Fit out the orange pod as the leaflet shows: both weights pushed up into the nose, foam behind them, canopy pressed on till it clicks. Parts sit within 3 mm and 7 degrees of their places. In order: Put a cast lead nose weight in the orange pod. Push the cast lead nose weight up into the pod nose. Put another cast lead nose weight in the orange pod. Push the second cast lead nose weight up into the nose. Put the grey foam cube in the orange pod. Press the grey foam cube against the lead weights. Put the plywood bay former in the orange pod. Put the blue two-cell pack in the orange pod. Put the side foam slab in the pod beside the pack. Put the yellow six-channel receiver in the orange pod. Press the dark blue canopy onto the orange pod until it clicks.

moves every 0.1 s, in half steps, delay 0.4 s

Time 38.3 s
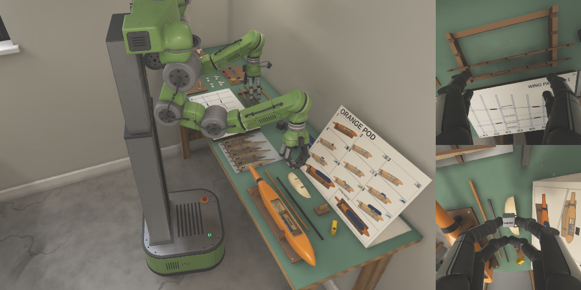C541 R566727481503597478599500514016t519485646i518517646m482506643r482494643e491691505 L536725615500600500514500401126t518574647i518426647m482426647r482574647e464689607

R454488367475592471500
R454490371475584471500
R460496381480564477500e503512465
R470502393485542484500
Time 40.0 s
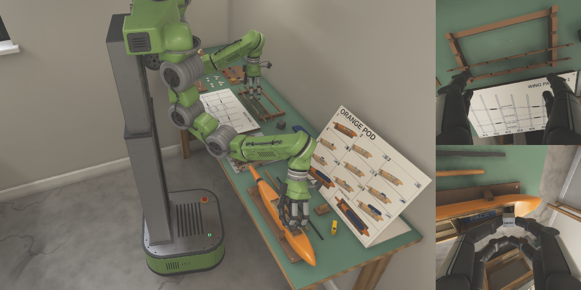C541 R551726415491588453533458415016t519485646i518517646m482506643r482494643e498699485 L536725615500600500514500401126t518574647i518426647m482426647r482574647e464688607

R496504501
R496508501
R496510501
R496510503
R498508502500500500500
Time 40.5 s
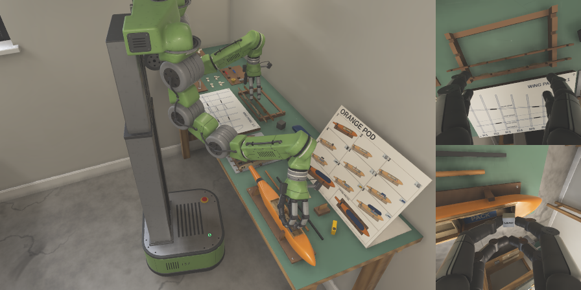C541 R551726415491588453533458415016t519485646i518517646m482506643r482494643e498699485 L536725615500600500514500401126t518574647i518426647m482426647r482574647e464688607

R498508502
R498508500
R498510500
R498508502
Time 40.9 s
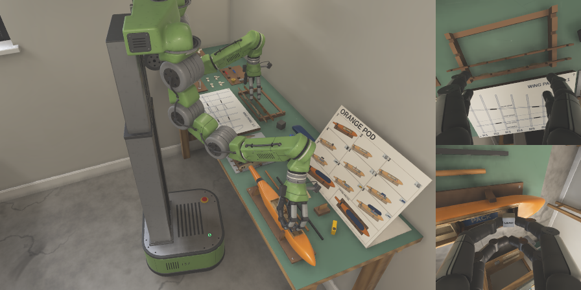C541 R551728415491588453533458415016t519485646i518517646m482506643r482494643e497700486 L536725615500600500514500401126t518574647i518426647m482426647r482574647e464688607

R498508502
R498508502
R496506501
R496502503
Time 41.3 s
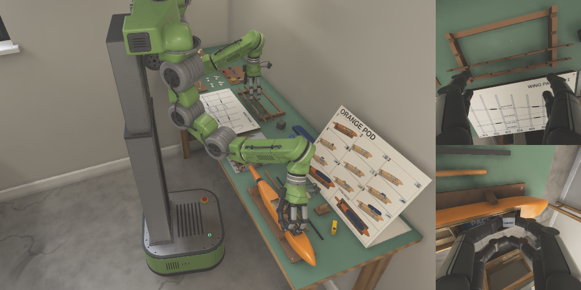C541 R551731415490588453534459415016t519485646i518517646m482506643r482494643e497701486 L536725615500600500514500401126t518574647i518426647m482426647r482574647e464688607

hold
R498498502
hold
Rt500506498i500492497m500498499r500503499
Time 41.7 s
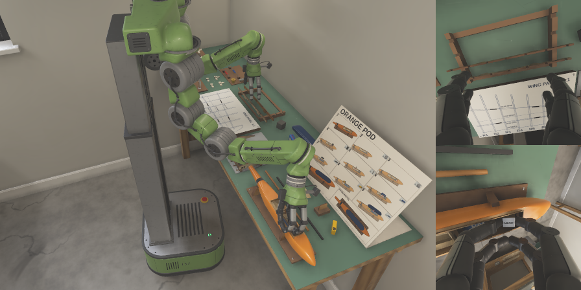C541 R551733415491588453534458415016t519485646i518517646m482506643r482494643e496702486 L536725615500600500514500401126t518574647i518426647m482426647r482574647e464688607

Rt500501500i500499500m500499500r500501500
Rt500499500i500501500m500501500r500499500
Rt500498500i500501500m500502500r500498500
Rt500498500i500502500m500502500r500498500
Rt500497500m500503500r500498500
Ri500501500m500502500r500498500
Rt500497500i500500499
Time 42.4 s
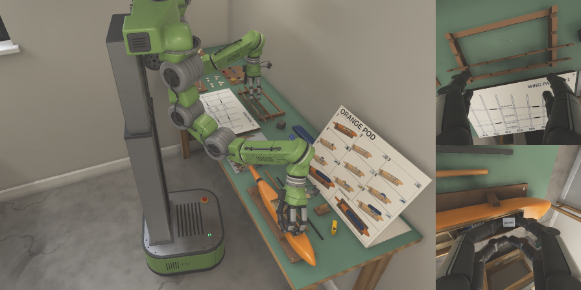C541 R551733415491588453534458415019t519484646i518519647m482507643r482492643e496702486 L536725615500600500514500401126t518574647i518426647m482426647r482574647e464688607

Ri500499500
Ri500499500
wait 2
Rt501493500i500504500m500509501r500492501
R498498498501498496500t501486500i500510500m500517502r500484502
